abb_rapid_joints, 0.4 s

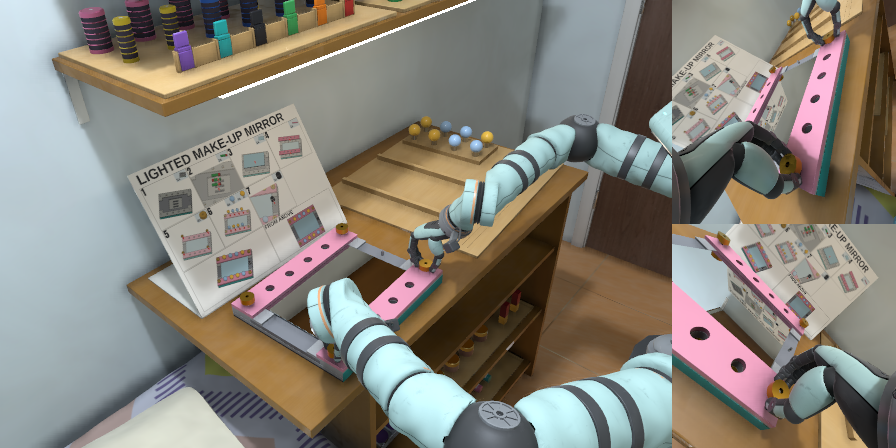R joints 117 32 -82 89 94 -101 124, 609 42 47, 0 1 -100, 99 -13 -1, 20, tips 13 23 104, 19 55 105, 3 57 105. L joints 100 91 -82 95 125 -54 -1, 617 326 47, -1 0 -100, -79 61 1, 21, tips 12 -24 104, 17 -58 105, 3 -57 105. Torso joints 96. Base. Camera 180 838 754, 53 -64 -56, -79 -61 -5
T_ROB_R: MoveAbsJ [116.7,32.2,-82.1,89.2,93.9,-101.0,124.1], vmax, fine, tool0;
T_ROB_R: g_MoveTo 20.3;
T_ROB_R: Set_thumb [13.0,22.9,103.9];
T_ROB_R: Set_index [18.9,55.2,105.2];
T_ROB_R: Set_middle [3.4,56.6,104.8];
T_ROB_L: MoveAbsJ [100.4,90.5,-82.5,95.5,124.9,-53.7,-0.7], vmax, fine, tool0;
T_ROB_L: g_MoveTo 20.6;
T_ROB_L: Set_thumb [12.2,-24.3,103.9];
T_ROB_L: Set_index [17.1,-58.3,105.2];
T_ROB_L: Set_middle [2.9,-56.5,104.7];
Set_torso [95.8];
Set_base [0.0,0.0,0.0];

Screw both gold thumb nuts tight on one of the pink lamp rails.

T_ROB_R: MoveAbsJ [126.1,18.9,-94.3,69.6,120.6,-119.2,162.7], vmax, fine, tool0;
T_ROB_R: g_MoveTo 5.5;
T_ROB_R: Set_thumb [15.6,37.1,99.8];
T_ROB_R: Set_index [17.3,45.5,102.2];
T_ROB_R: Set_middle [4.0,51.8,103.6];
T_ROB_L: MoveAbsJ [95.7,80.7,-75.2,75.5,155.7,-81.5,-43.0], vmax, fine, tool0;
T_ROB_L: g_MoveTo 5.6;
T_ROB_L: Set_thumb [13.8,-37.5,99.9];
T_ROB_L: Set_index [16.9,-47.1,102.2];
T_ROB_L: Set_middle [3.3,-52.4,103.3];
Set_torso [97.6];
